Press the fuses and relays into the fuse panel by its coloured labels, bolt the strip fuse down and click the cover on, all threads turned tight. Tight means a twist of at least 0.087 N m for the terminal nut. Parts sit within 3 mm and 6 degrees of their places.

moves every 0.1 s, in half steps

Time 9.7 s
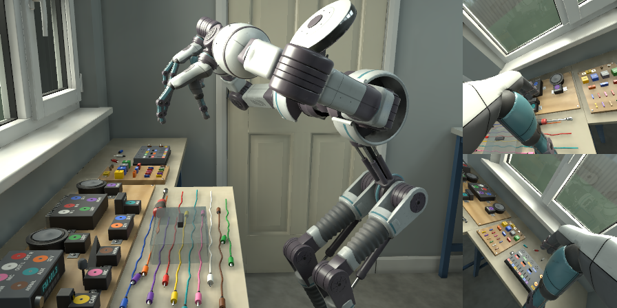C514 R452544704500600500409500459119t521486652i530630654m506630655e513565792 L462558591500600500591500541119t522514652i530370654m506370654e539519499

hold
Ri499500500m500498500
Ri497500500m500476498
Ri494500500m501446482
Ri493500499m502432454
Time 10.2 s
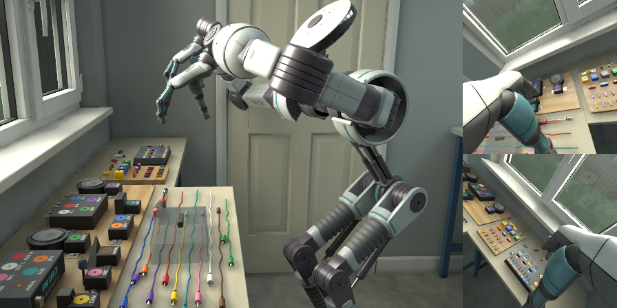C514 R452544704500600500409500459103t521486652i526629653m506591646e513565792 L462558591500600500591500541119t522514652i530370654m506370654e539519499

Rm502450448
Rm502477461
hold
Rm501498492
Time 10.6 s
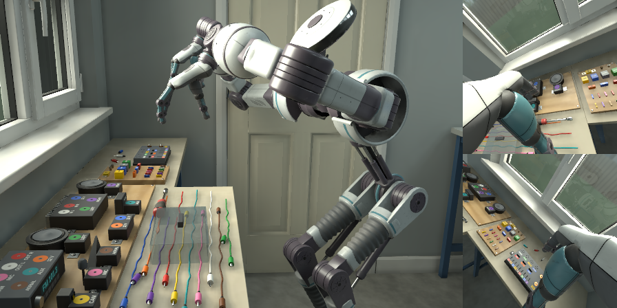C514 R452544704500600500409500459083t521486652i522625654m508554598e513565792 L462558591500600500591500541119t522514652i530370654m506370654e539519499

Ri499499500m500500494
Rt500503501i499496500 L511500491
Rt500507501i499493500 L528500476
Rt500510501i500493499 L549500455
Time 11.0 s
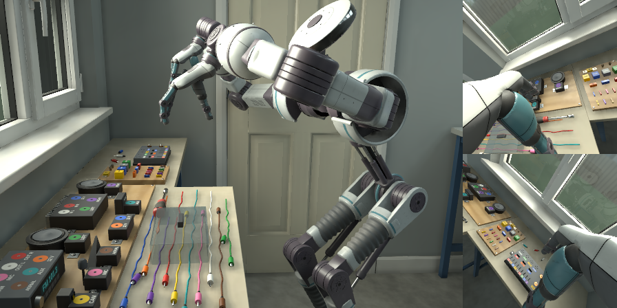C514 R452544704500600500409500459075t522491653i521618656m508555593e513565792 L466558588500600500591500541119t522514652i530370654m506370654e541519497

Rt500511501i500493499 L568500436e575510447
Rt500510500i500493499 L579500427e596508438
Rt500511500i500492500 L583498423
Rt500511500i500490500 L585500423
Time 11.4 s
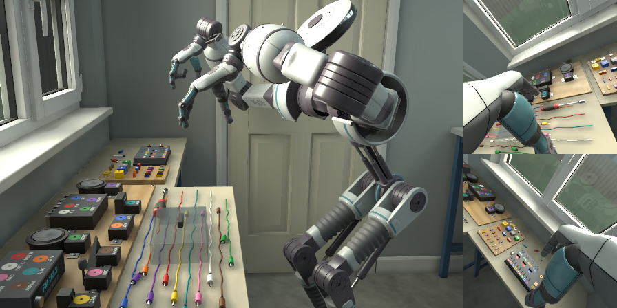C514 R452544704500600500409500459056t522504653i521608655m508555593e513565792 L483558572499600500591500541119t522514652i530370654m506370654e561522484

Rt500511500i500489500 L585500423
Rt500511500i500489500 L585500423e625520454
Rt500510500i501489500 L585500423
Rt500510500i501489500 L585500423
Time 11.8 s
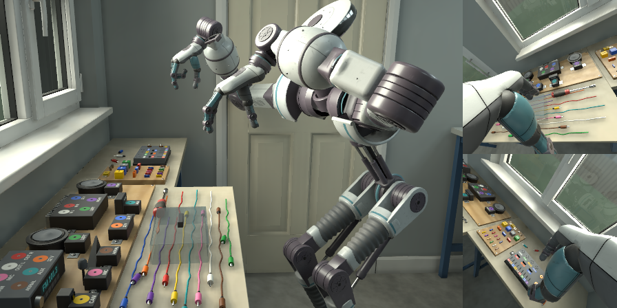C514 R452544704500600500409500459037t522517653i522594655m508555593e513565792 L502558555499600500591500541119t522514652i530370654m506370654e588528474

Rt500509500i500495500 L583500423
Rt500510500i500495500 L583500423
Rt500503499i500494499 L583500425e651532495
Rt501518496i503477495m500500497 L583500423
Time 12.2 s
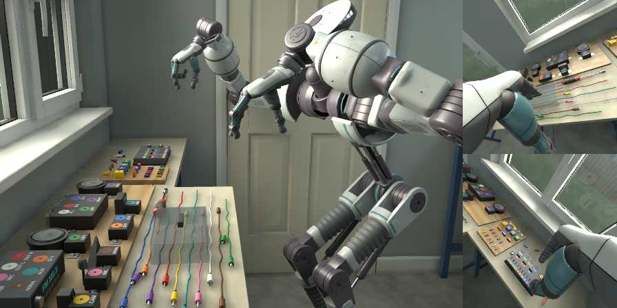C514 R452544704500600500409500459024t522526653i522587654m508555593e513565792 L520558539500600500591500541119t522514652i530370654m506370654e619536471

Rt500499500i500498500m500499500 L583498423500500498500
Rt499501501m500500501 L583498421
Rt499495502 L583500423
L585502427
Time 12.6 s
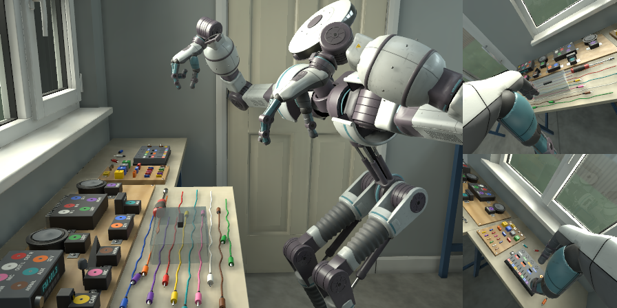C514 R452544704500600500409500459021t521529653i522586655m508555593e513565792 L538558522500600500591500541119t522514652i530370654m506370654e652545477

L585500427
Ri500501500e500498500 L585500425e618546561
L585500423e606548565
L583500423e594548564
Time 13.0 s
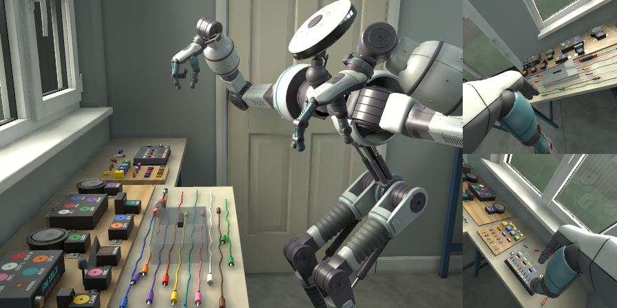C514 R452544704500600500409500459021t521529653i523587655m508555593e513565792 L557558506500600500591500541119t522514652i530370654m506370654e678555490

L583500425e580540563
L583500425e572536563
L583500423e564534560
L583500425e555534555
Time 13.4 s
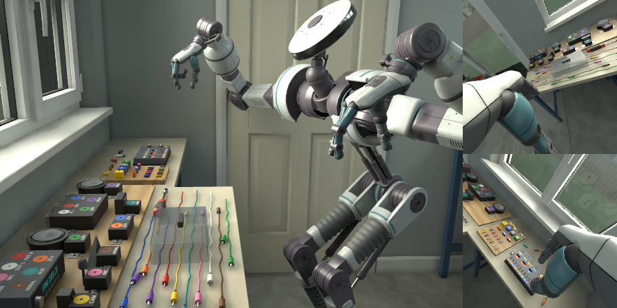C514 R452544704500600500409500459021t521529653i523587655m508555593e513565792 L575558489500600501591500541119t522514652i530370654m506370654e694563504

L579500429e541530547
L564500440e532522536
L547500457e519510523
L526498476e509506511
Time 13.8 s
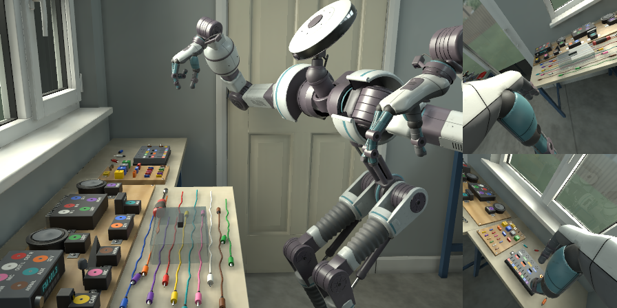C514 R452543704500600500409500459021t521529653i523587655m508555593e513565792 L588558478500600501591500541119t522514652i530370654m506370654e701568513

hold
L500500498500500500500
hold
hold
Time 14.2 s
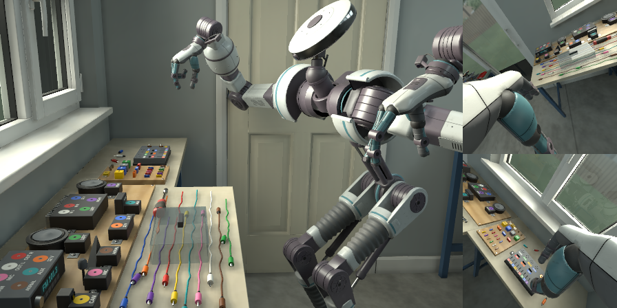C514 R452544704500600500409500459021t521529653i523587655m508555593e513565792 L588558477500600501591500541119t522514652i530370654m506370654e701569513

R502494500 L500496502e517472513
R502482500e500486500 L500484502e540416535
R502468502e500472498 L502466502e549374547
R502454502e500458500 L502454502498500502500e545358547
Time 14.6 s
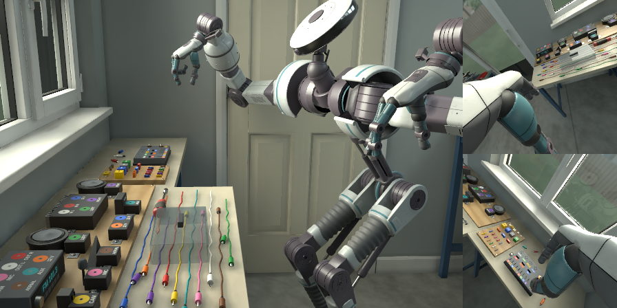C514 R452538704500600500409500459021t521529653i523587655m508555593e513561792 L589553478500600500591500541119t522514652i530370654m506370654e708553519

R500448500e502448502 L500446500e535360542
R500442500500500502500e502442502 L498444500e524372534
R498448500e504448502 L500448500e516392527
R498452500e504450502 L500452500e513404523
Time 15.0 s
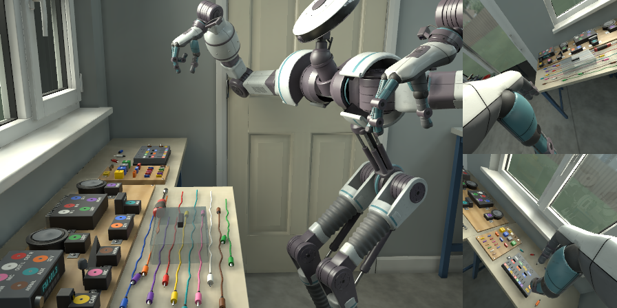C514 R452526704499600500409499459021t521529653i523587655m508555593e513549792 L589541478500600500591500541119t522514652i530370654m506370654e713525526

R500456500e502454502 L500456498e509412519
R500458500e502456500 L498458500e507418516
R498462498e502458500 L498460500e505418516
R498468498e502464500 L500466500e505416518
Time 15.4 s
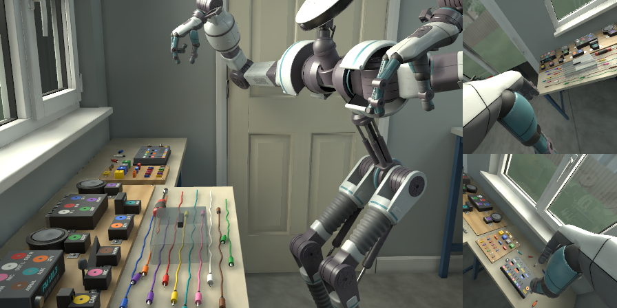C514 R452517704499600500409499459021t521529653i523587655m508555593e514539792 L588532478500600500591500541119t522514652i530370654m506370654e715507529

R500480500500500498500e500480498 L500480500500500500500e505426518
R500494500 L498494500e499454512
Le498484506
hold
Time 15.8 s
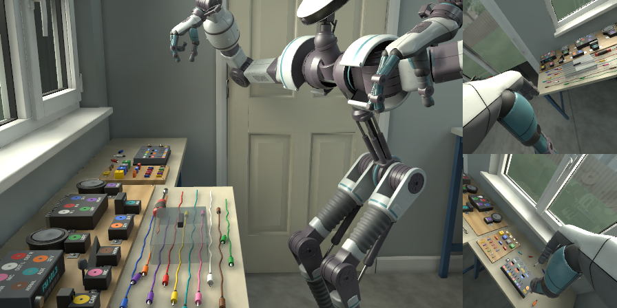C514 R452516704500600500409500459021t521529653i523587655m508555593e514537792 L588531478500600500591500541119t522514652i530370654m506370654e715496532

R500496500
hold
B500501498
L500500500 B501504488
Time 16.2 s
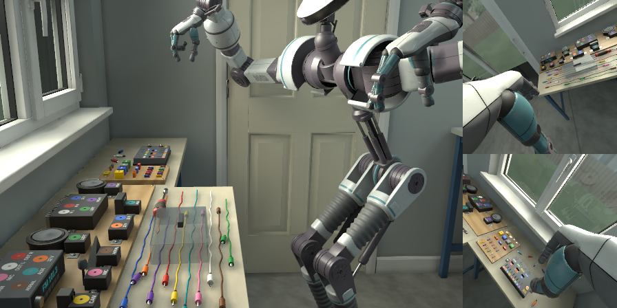C514 R452516705500600500409500459021t521529653i523587655m508555593e514537792 L588530478500600500591500540119t522514652i530370654m506370654e715496532

B503510472
B505516455
L500502494502500498500 B506520443
B507523435
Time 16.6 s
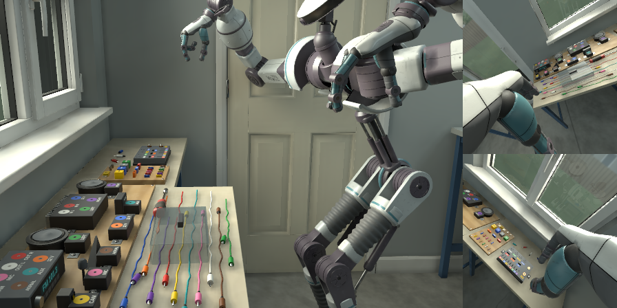C514 R462516719500600500404500472021t521529653i523587655m508555593e533537797 L565530475500600500596500527119t522514652i530370654m506370654e701496514

B507525431
B508525431
B507522435
B506519444
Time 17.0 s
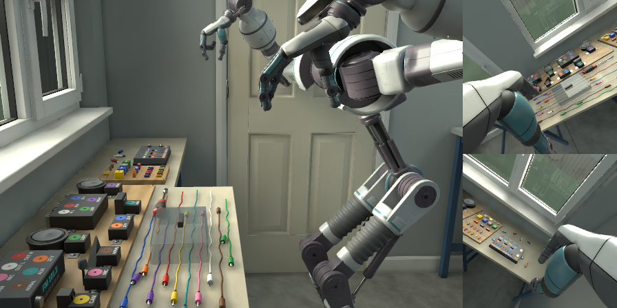C514 R481516737500600500400500492021t521529653i523587655m508555593e565537799 L532531477501600500600499507119t522514652i530370654m506370654e673496488

B504515457
B503510473
B501504489
hold
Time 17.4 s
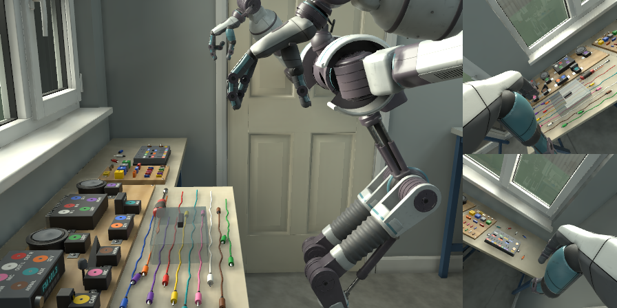C514 R487516742500600500400500499021t521529653i523587655m508555593e580537797 L521531479501600500600499500119t522514652i530370654m506370654e658496478

hold
hold
hold
hold
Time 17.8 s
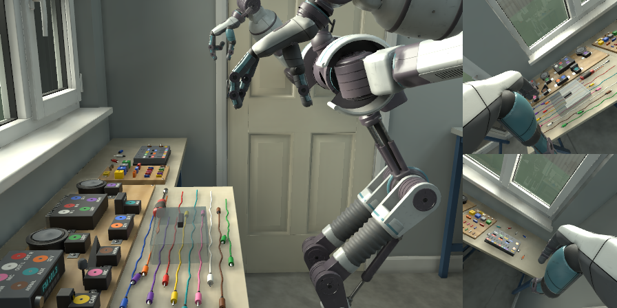C514 R487516742500600500400500499021t521529653i523587655m508555593e580537798 L521530480500600500600500500119t522514652i530370654m506370654e659496478

hold
hold
hold
hold
R498502500
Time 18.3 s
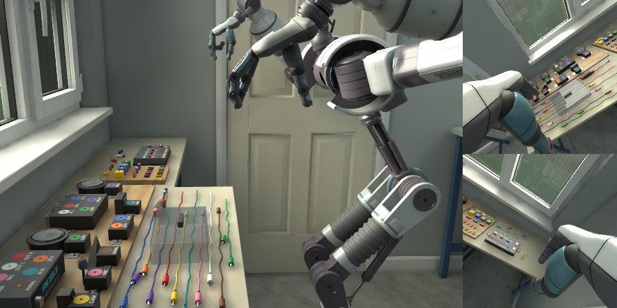C514 R488516742500600500400500499021t521529653i523587655m508555593e580537798 L521530480500600500600500500119t522514652i530370654m506370654e659496478

R494506500498500500500
R490508499496502500500
R486512499494502500500e492512498
R482516499494502500500e488520497
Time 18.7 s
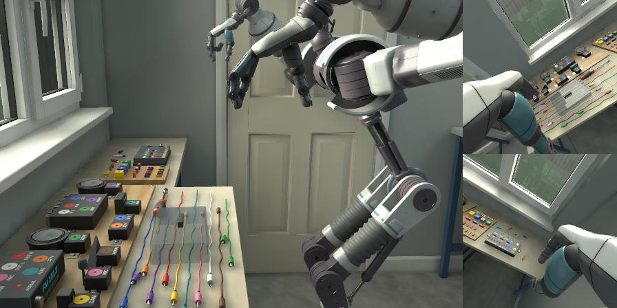C514 R486518742500600497400500500021t521529653i523587655m508555593e579538797 L521530479500600500600500500119t522514652i530370654m506370654e659496478

R478522499492504500500e486522495
R474524496492504500500e484522495
R470528494490504499500e480524493
R466532492490504497500e476526493
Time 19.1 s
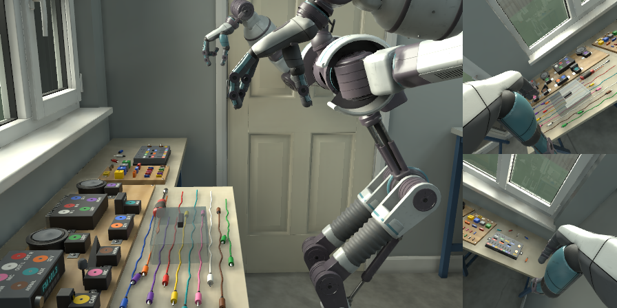C514 R480523741501600491400501503021t521529653i523587655m508555593e576543796 L521530479500600500600500500119t522514652i530370654m506370654e659496478

R463534490490504497500e474530492
R457536483488504499500e471534490
R453540479488504499500e469534488
R449542475488504497500e461536486
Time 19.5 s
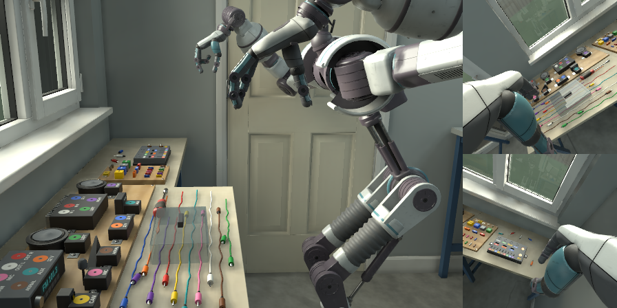C514 R471531737503598482400504505021t521529653i523587655m508555593e570549794 L521530480500600500600500500119t522514652i530370654m506370654e659496478

R446544469488502497500e457538483
R444546460486502497500e455536481
R441546454488502497500e453530481
R439546446490502497500e449528479
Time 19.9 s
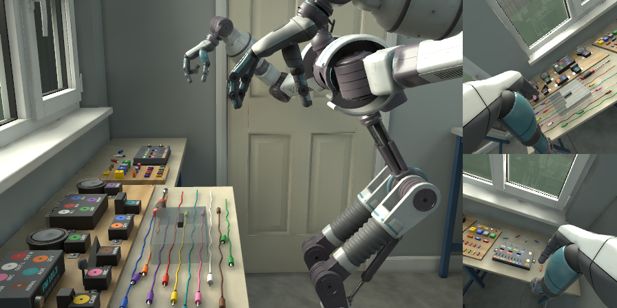C514 R459540728506596473400508506021t521529653i523587655m508555593e560556790 L521530480501600500600499500119t522514652i530370654m506370654e659496478

R438546440490500497500e445526477
R438546432490500497500e443522474
R439546424492500498500e442518472
R439542418494498500500e438512470
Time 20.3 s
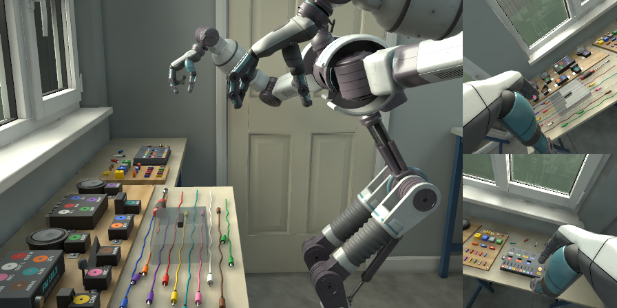C514 R446550713509594467401511505021t521529653i523587655m508555593e547560784 L521530480501600500600499500119t522514652i530370654m506370654e659496478

R441542412496498500500e436508468
R444540408498498498500e434504466
R448538405498498500500e436498466
R450538403500496500500e434492464
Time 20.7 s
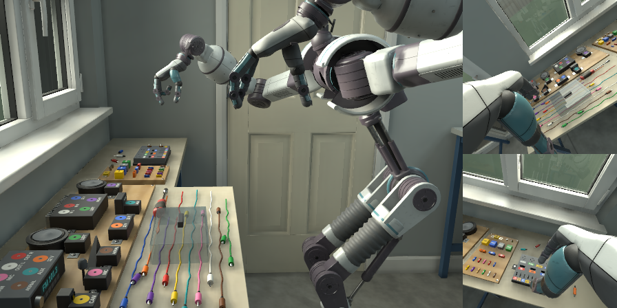C514 R434559694511593466401513503021t521529653i523587655m508555593e532561777 L521530479501600500600499501119t522514652i530370654m506370654e659496478

R454536403502496500500e434486464
R458532403504496502500e436480462
R462532405506496502500e438478462
R466530408506496502500e440470462
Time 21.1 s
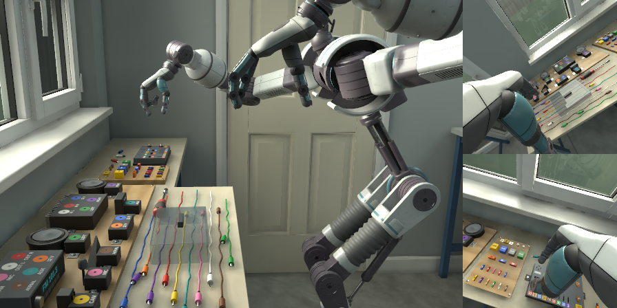C514 R425566673513594469401514500021t521529653i523587655m508555593e517557768 L521530479501600500600499500119t522514652i530370654m506370654e659496478

R469530414508496502500e444470462
R473526418510496505500e446466461
R477528424510496505500e450462463
R478526433510496507500e456462465
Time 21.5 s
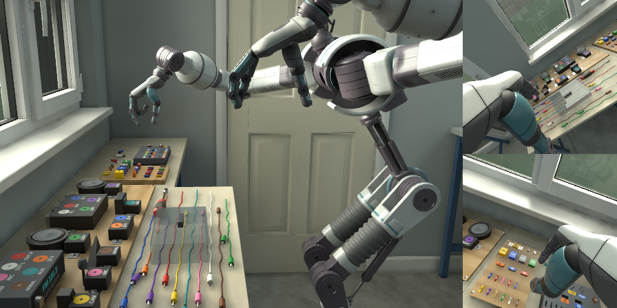C514 R419573655512596476401512498021t521529653i523587655m508555593e505549759 L521530479501600500600499500119t522514652i530370654m506370654e659496478

R480524441512496507500e458464463
R481522447512498507500e462460466
R483522453512498507500e466458468
R484520461512496507500e470460470
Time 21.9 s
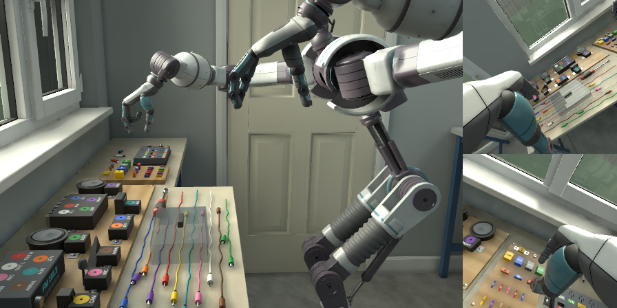C514 R414578644508599485400508496021t521529653i523587655m508555593e496541751 L521530479501600500600499500119t522514652i530370654m506370654e659496478

R486518467510498507500e474462472
R488516473510498507500e478464475
R487512477510498507500e480470475
R489512481510498505500e483472479
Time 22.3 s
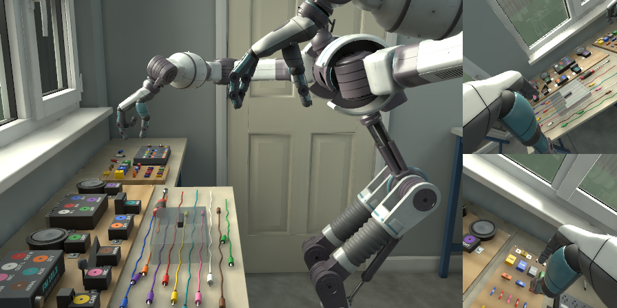C514 R411582638504600493400504495021t521529653i523587655m508555593e491533745 L521530479501600500600499500119t522514652i530370654m506370654e659496478

R489510487508498504500e487472483
R491506489506500504500e489476485
R492506494506500504500e491482487
R494504496e495488492
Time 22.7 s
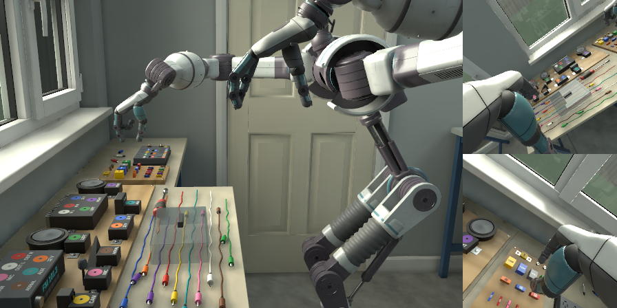C514 R409584636501600499400501495021t521529653i523587655m508555593e488528742 L521530479501600500600499500119t522514652i530370654m506370654e659496478

R496502498502500502500e496490494
hold
hold
hold
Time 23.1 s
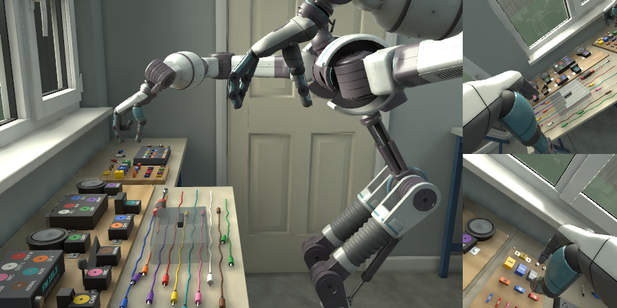C514 R409584636500600500400500495021t521529653i523587655m508555593e488527741 L521530479500600500600500500119t522514652i530370654m506370654e659496478

R492518494
R483542487
R471566480
R463576478e482534465
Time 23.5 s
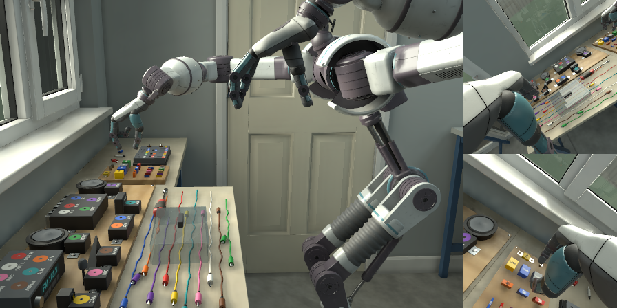C514 R405592633501600500400500495021t521529653i523587655m508555593e486531738 L521530480500600500600500500119t522514652i530370654m506370654e659496478

R473568480e486528471
R485546489
R494522496
hold
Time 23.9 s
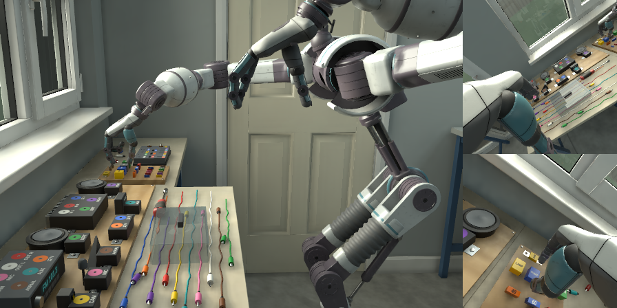C514 R401603630501600500400501495021t521529653i523587655m508555593e484536733 L521530479501600500600499500119t522514652i530370654m506370654e659496478

hold
hold
R498516500
R498530502500498502500
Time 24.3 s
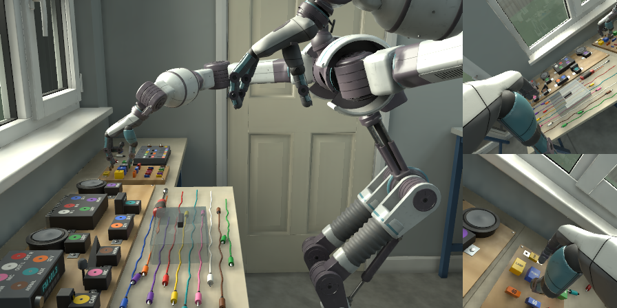C514 R401604630500600499400500495021t521529653i523587655m508555593e484537733 L521530479500600500600500500119t522514652i530370654m506370654e659496478

R500536502
R500530504
R500520502
hold
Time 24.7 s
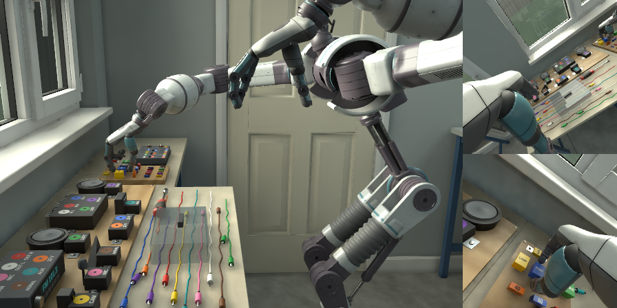C514 R401610631500600499400499494021t521529653i523587655m508555593e485541733 L521530480500600500600500500119t522514652i530370654m506370654e659496478

hold
hold
Rt500505500i500497500
Rt500506500i500496500
Rt500506500i500496500
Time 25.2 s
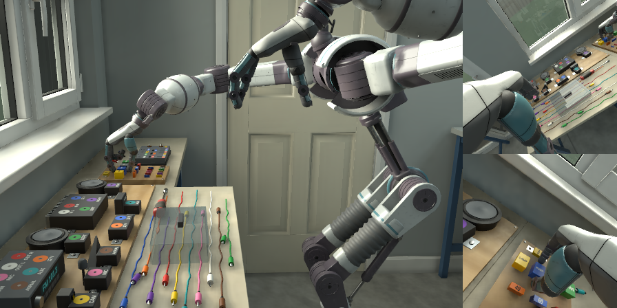C514 R401610631499600499400499494017t521532653i523585655m508555593e485541733 L521530479500600500600500500119t522514652i530370654m506370654e659496478

Rt500505500i500496500
Rt500504500i501496500
Rt500505500i501496500
Rt501508498i501492498m500500499
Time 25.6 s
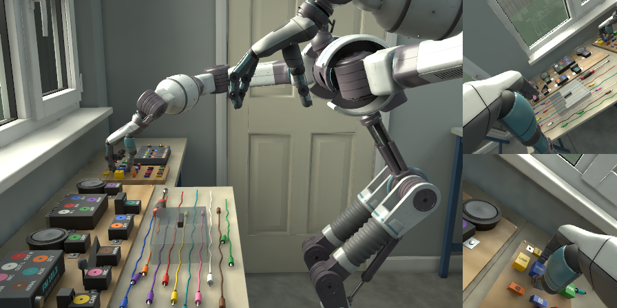C514 R401610631499600499400499494012t521536654i523582655m508555593e485541733 L521530479500600500600500500119t522514652i530370654m506370654e659496478

Rt503527490i504474491m500500496
Rt506543480i508458480
Rt506548476i509454476m500500496
R500496500i509453476m500500496
